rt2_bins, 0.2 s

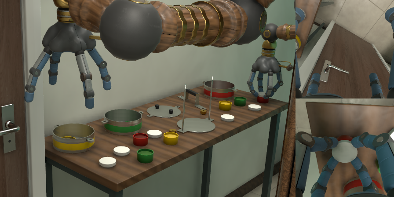R 428 -692 41, 0 -1 -100, 71 71 -1, 46, tips 0 -33 177, 32 0 177, 0 33 177, -33 0 178. L 413 502 321, 0 0 -100, -96 29 0, 195, tips 0 110 179, 110 0 179, 0 -110 179, -110 0 179. Camera -506 1327 711, 59 -74 -32, -77 -63 4

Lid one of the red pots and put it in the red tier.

0 129 128 138 128 128 128 214 128 128 128 128 128 128 128 128 128 128 128 128 128 127 128 128 128 128 0 128 128 128 128 128 128 128 128 128 128 128 128
